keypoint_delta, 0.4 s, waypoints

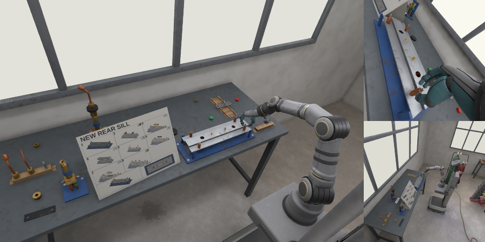R 413 848 926, 0 100 0, -85 0 53, 20, tips 11 23 103, 20 55 105, 5 58 106. Base. Camera 960, 4 67 74, 100 -7 0

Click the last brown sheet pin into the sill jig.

R498501507495500502508500494t502505501i500498500m500495499 B500500500
